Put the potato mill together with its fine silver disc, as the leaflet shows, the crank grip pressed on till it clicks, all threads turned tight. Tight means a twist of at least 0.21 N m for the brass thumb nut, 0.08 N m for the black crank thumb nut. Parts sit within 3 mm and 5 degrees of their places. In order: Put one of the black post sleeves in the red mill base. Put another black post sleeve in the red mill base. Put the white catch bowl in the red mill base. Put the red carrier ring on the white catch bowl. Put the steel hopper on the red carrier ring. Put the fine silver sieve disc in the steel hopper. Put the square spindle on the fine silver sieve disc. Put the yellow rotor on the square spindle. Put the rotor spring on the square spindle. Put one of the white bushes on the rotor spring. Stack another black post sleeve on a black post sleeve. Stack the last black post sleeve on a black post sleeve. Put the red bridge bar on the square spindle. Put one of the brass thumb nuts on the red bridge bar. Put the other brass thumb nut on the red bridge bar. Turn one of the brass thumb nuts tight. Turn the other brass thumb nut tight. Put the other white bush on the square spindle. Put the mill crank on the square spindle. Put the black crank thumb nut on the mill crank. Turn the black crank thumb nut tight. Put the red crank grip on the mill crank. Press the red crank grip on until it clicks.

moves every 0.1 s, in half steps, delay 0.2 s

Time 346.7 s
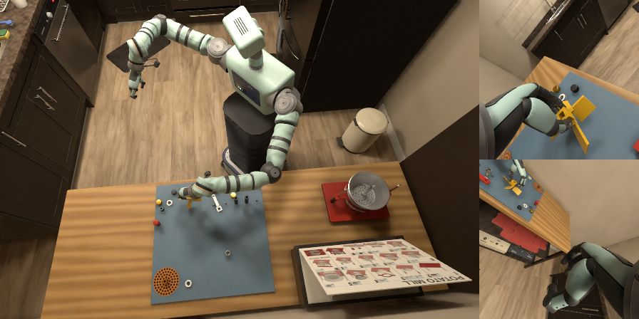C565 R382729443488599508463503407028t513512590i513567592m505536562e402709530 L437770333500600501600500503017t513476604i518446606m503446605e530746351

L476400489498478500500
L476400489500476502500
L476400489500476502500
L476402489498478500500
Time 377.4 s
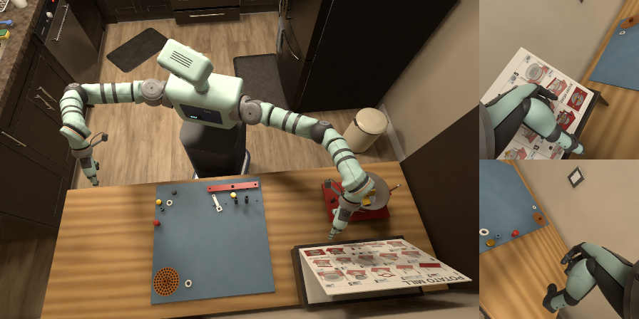C565 R349729349486599502511503401028t513512590i513567592m505536562e325709432 L564728282500600500533500594060t513510603i513412604m505464562e574714373

B503493423
B502494426
B502494430
B502494435
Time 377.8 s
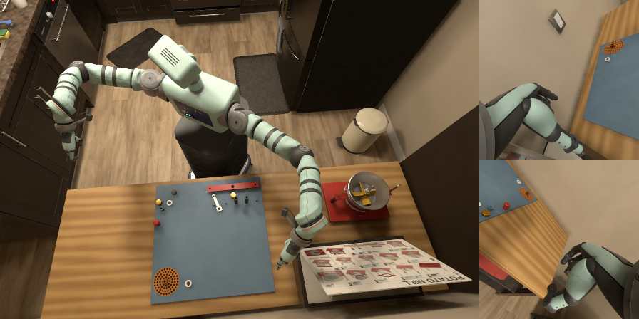C565 R328730373487599505491503401028t513512590i513567592m505536562e323709463 L525728264500600500552500585060t513510603i513412604m505464562e550714348

B502495442
B502496450
B502496459
B502497469
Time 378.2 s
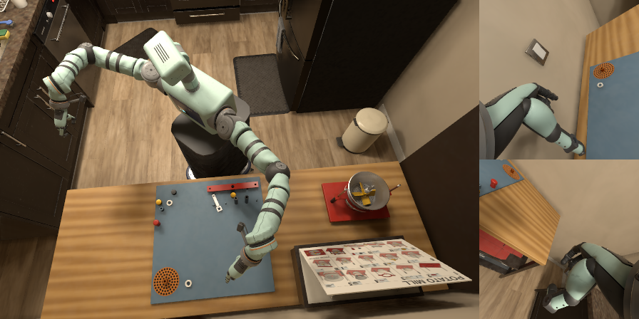C565 R314729400488599507471503404028t513512590i513567592m505536562e325709488 L485728255500600500568500574060t513510603i513412604m505464562e528714333

B501498479
B500499489
hold
hold
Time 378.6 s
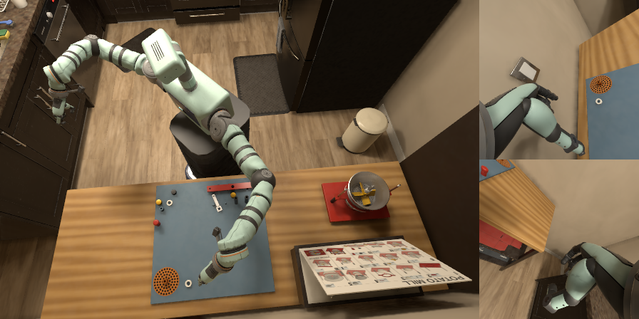C565 R311730408488599508466503406028t513512590i513567592m505536562e328709497 L474728253500600500572500570060t513510603i513412604m505464562e519714329

hold
hold
hold
hold
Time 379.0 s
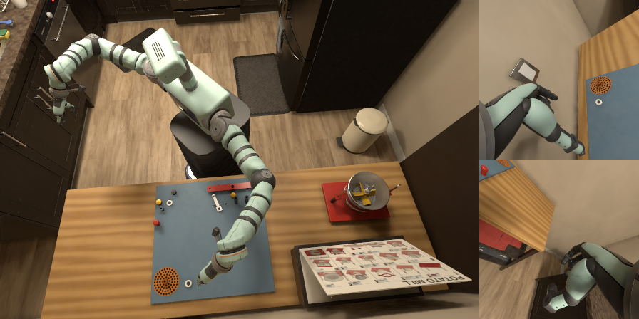C565 R311729408488599508466503406028t513512590i513567592m505536562e328709497 L474728253500600500572500570060t513510603i513412604m505464562e519714328

hold
hold
hold
hold
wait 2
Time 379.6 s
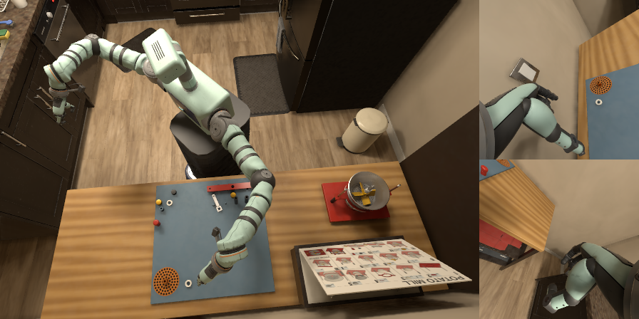C565 R311729408488599508466503406028t513512590i513567592m505536562e328709497 L474728253500600500572500570060t513510603i513412604m505464562e519714328

hold
L488520500t500493502i499503501
L476548497t500490499i499508500
L466572493t500486494i500512494
L458586489t500487488i500512489
L452592489500502500500t500490488i500510487
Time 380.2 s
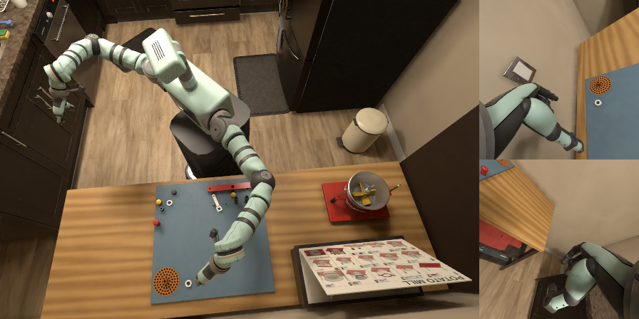C565 R311729408488599508466503406028t513512590i513567592m505536562e328709497 L471735252500600500572500570049t512503604i512419605m505464562e519718328

L452592491t500492493i500507493
L452594491t500498499i500501500m500500499
L454592491t500501499i500500499m500499500
L454592491t500498498i500502498
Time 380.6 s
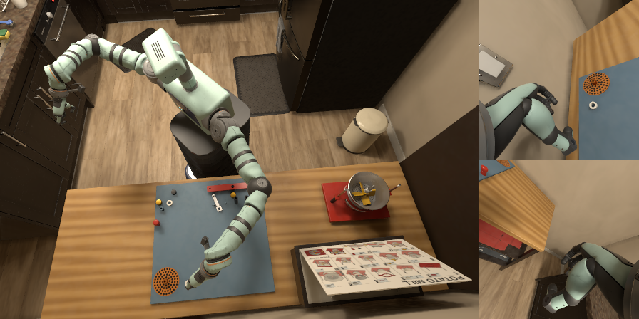C565 R311729408488599508466503406028t513512590i513567592m505536562e328709497 L460757249501600501572499569029t513489592i513432593m505464562e515728324

L454594491
L454592489498502500500t500499500i500498500
L456586491t500497499i500503499m500501499
L468568493t500499500i500502500m500501500
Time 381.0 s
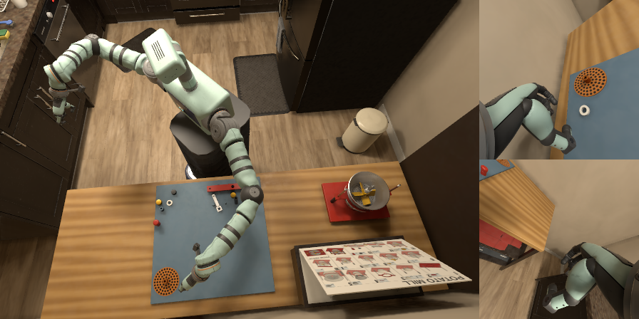C565 R311729408488599508466503406028t513512590i513567592m505536562e328709497 L448781246500600501573499569027t513488591i513433592m505463562e506740322

L482548498t500498499i500503499m500500499
L494524502t501500500i500501500m500500501
Li500499500
Lt500501500i500499500
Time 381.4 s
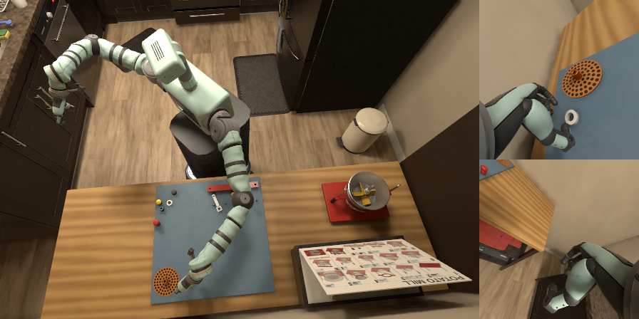C565 R311729408488599508466503406028t513512590i513567592m505536562e328709497 L443793245500600500573500568024t513486590i513435591m505463562e501747321

hold
hold
hold
L500496500
hold
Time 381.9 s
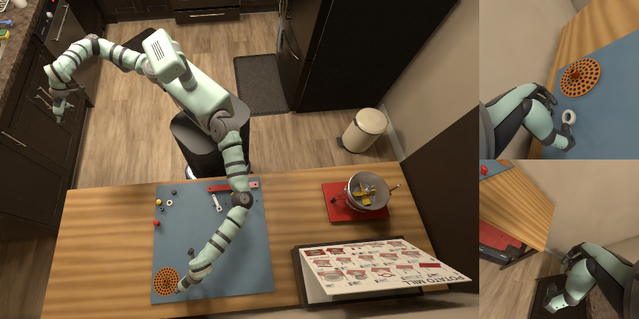C565 R311729408488599508466503406028t513512590i513567592m505536562e328709497 L443793245500600500573500568026t513487590i513434591m505464563e501747321

L502496502
hold
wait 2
L502510502
L502526502500500502500
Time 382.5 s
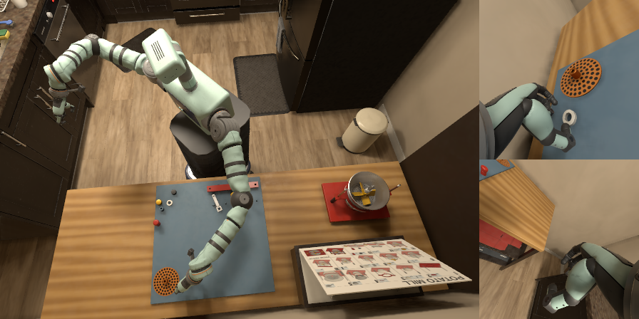C565 R311729408488599508466503406028t513512590i513567592m505536562e328709497 L443793245500600500573500568026t513487590i513434591m505464563e500747321

L500530502
L500524502
L502512502
hold
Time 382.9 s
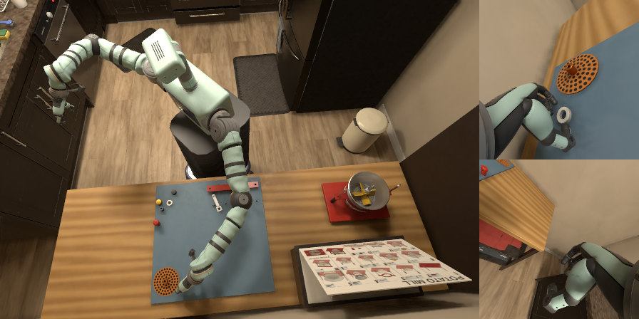C565 R311729408488599508466503406028t513512590i513567592m505536562e328709497 L443798244500600500573500568026t513487590i513434591m505464563e499750322

L502498504
hold
hold
hold
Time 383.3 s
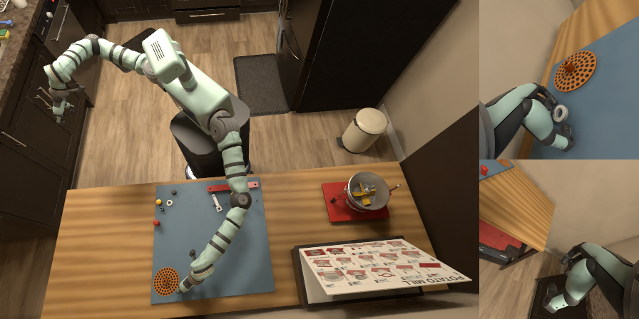C565 R311729408488599508466503406028t513512590i513567592m505536562e328709497 L444800245499600500573500568026t513487590i513434591m505464563e499750322

Li500501500
Li500501501
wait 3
Lt501496500i501505500
hold
Li501505500
Lt500498500i500505500
Li500505500
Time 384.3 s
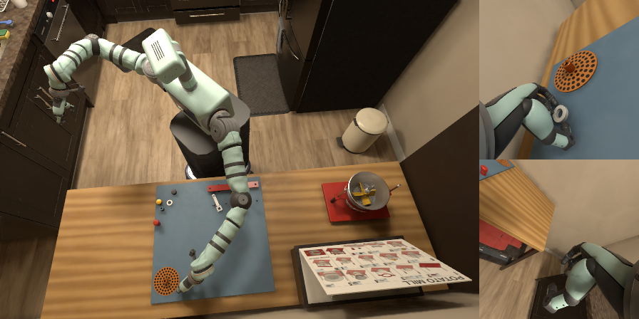C565 R311729408488599508466503406028t513512590i513567592m505536562e328709497 L444800244499600500573500568020t514484590i514438591m505464563e499750322

Lt500498500i500505500
Lt500496500i500505500
Lt501496500i501504500
Lt500499500i500501500
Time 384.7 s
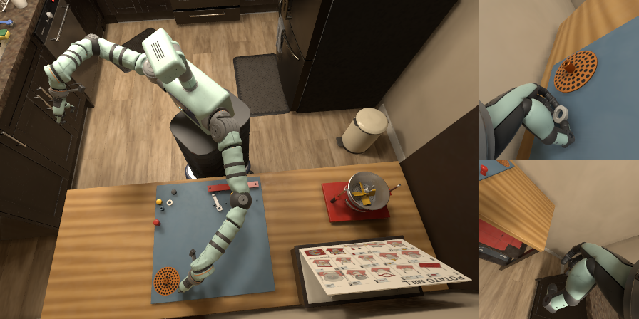C565 R311729408488599508466503406028t513512590i513567592m505536562e328709497 L444800245500600500573500568015t514482590i514444591m505464563e499750322

Lt500498499i500502499m500500498
Lt500497499i500503499m500500497
Lt500496499i501504499
L500486502m500500497
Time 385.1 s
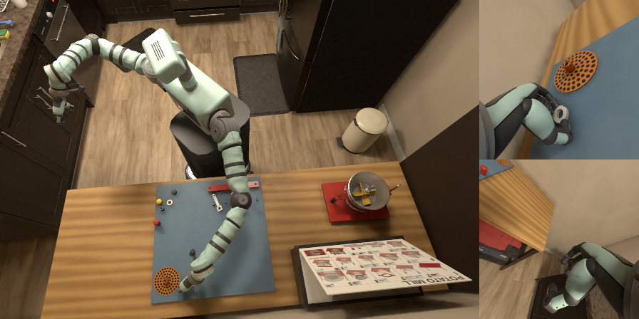C565 R311729408488599508466503406028t513512590i513567592m505536562e328709497 L444800245500600500573500568014t514480590i514444591m505463562e499750322

L500468502m500500497
L504442506i501505498
L508418514m500500497
L510404518500498500500
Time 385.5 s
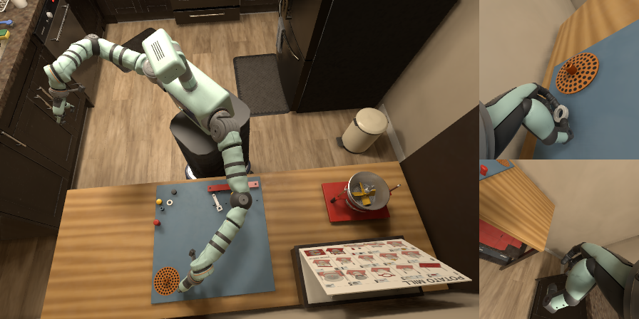C565 R311729408488599508466503406028t513512590i513567592m505536562e328709497 L444795245500600500573500568013t514479591i515444592m505463558e501747321

L509398520
L509398520i500505498m500499498e518448498
L511400520e516446500
L511400520
